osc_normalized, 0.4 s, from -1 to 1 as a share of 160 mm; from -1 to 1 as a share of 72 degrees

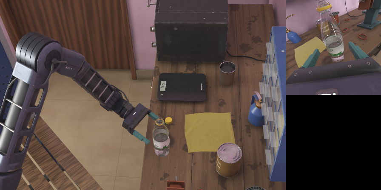R 190 567 104, 92 25 -31, 26 -97 0, 95. Camera 1025 -17 1513, -55 36 -76, 63 77 -8

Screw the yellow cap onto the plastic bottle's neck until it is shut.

[-0.149, 0.236, 0.352, -0.078, 0.289, -0.005, -0.54]
